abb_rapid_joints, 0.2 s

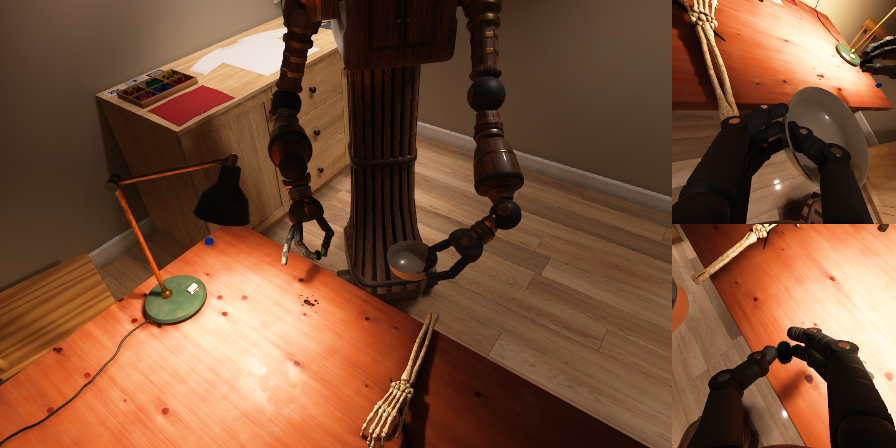R joints -5 18 98 -153 52 -106, 569 -307 122, 65 15 -74, 26 -96 3, 14, tips 0 -16 145, 23 13 146, 0 16 146, -23 87 140. L joints 37 -6 27 63 -60 10, 654 -26 86, 23 -84 -50, -83 -44 36, 0, tips 0 8 144, 23 -4 146, 0 -7 146, -23 -3 145. Torso joints 884. Camera 1412 -308 955, -75 5 -66, 12 99 -6
T_ROB_R: MoveAbsJ [-4.7,18.2,98.4,-153.0,51.9,-106.0], vmax, fine, tool0;
T_ROB_R: g_MoveTo 14.1;
T_ROB_R: Set_thumb [0.0,-16.3,144.8];
T_ROB_R: Set_index [23.0,12.8,145.8];
T_ROB_R: Set_middle [0.0,15.6,146.4];
T_ROB_R: Set_ring [-23.0,87.2,140.1];
T_ROB_L: MoveAbsJ [36.9,-5.8,27.0,63.5,-60.2,9.9], vmax, fine, tool0;
T_ROB_L: g_MoveTo 0.0;
T_ROB_L: Set_thumb [0.0,7.9,144.3];
T_ROB_L: Set_index [23.0,-4.1,145.9];
T_ROB_L: Set_middle [0.0,-6.9,146.2];
T_ROB_L: Set_ring [-23.0,-2.9,144.7];
Set_torso [884.5];

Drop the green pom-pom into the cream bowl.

T_ROB_R: MoveAbsJ [-2.8,12.3,98.0,-152.8,54.2,-114.2], vmax, fine, tool0;
T_ROB_R: g_MoveTo 0.0;
T_ROB_R: Set_thumb [0.0,-9.3,142.8];
T_ROB_R: Set_index [23.0,9.3,144.5];
T_ROB_R: Set_middle [0.0,7.5,143.4];
T_ROB_R: Set_ring [-23.0,81.2,143.1];
T_ROB_L: MoveAbsJ [37.1,-5.8,26.6,63.7,-60.3,9.8], vmax, fine, tool0;
T_ROB_L: Set_thumb [0.0,-12.5,133.0];
T_ROB_L: Set_index [23.0,4.1,142.3];
T_ROB_L: Set_middle [0.0,9.8,138.3];
T_ROB_L: Set_ring [-23.0,10.3,137.9];
